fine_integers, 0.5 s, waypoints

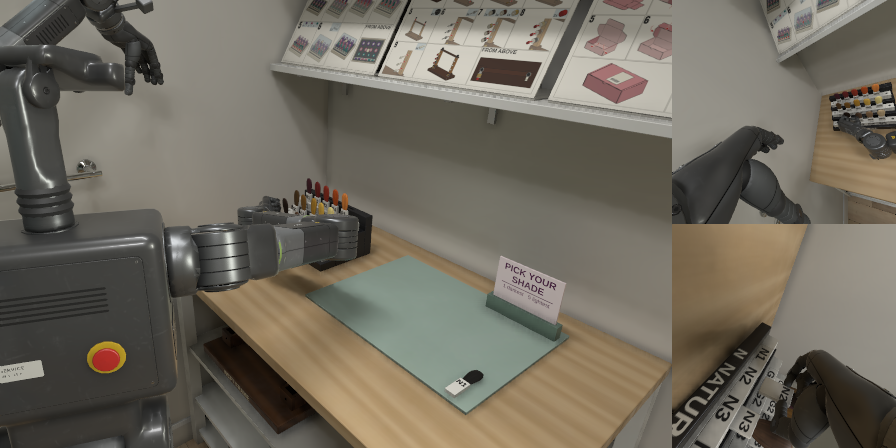R 651 -477 98, 34 -90 -26, 93 36 -2, 10, tips 17 29 107, 18 64 108, 7 45 63, -10 42 56, -22 42 51. L 512 -123 508, 7 -4 -100, -86 50 -8, 96, tips 15 12 123, 21 -106 124, 4 -106 125, -13 -107 122, -28 -104 102. Base. Camera -660 -179 650, 87 -30 -39, -31 -95 3
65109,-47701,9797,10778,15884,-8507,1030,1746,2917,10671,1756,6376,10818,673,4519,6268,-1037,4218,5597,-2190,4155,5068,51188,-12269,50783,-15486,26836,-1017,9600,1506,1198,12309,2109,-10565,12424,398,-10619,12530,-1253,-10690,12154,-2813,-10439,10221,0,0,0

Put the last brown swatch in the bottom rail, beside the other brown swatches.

65164,-48020,9472,10717,15833,-8530,0,1822,3547,10399,1870,5677,10517,676,4437,6324,-1059,4240,5583,-2147,4156,5053,51161,-12271,50793,-15482,26835,-1024,9600,1506,1197,12309,2109,-10565,12424,398,-10619,12530,-1253,-10690,12154,-2813,-10439,10221,2,3,2
